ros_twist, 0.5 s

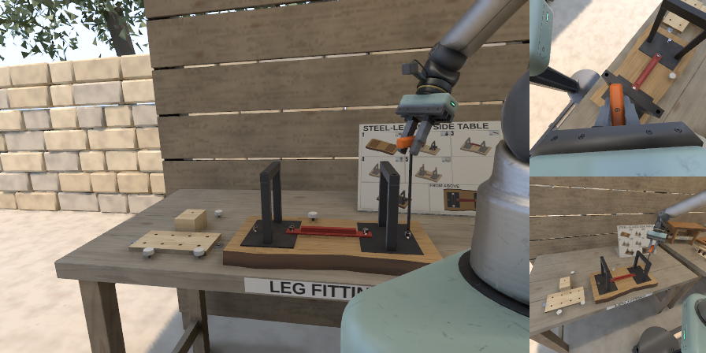R 399 -231 242, -1 51 -86, 100 2 0, 19. Camera -85 379 355, 86 -45 -22, -47 -88 -4

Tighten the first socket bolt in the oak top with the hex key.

twist: {linear: {x: -0.007, y: -0.001, z: 0.001}, angular: {x: 0.00, y: 0.00, z: 0.73}}
gripper: {position: 0.000}
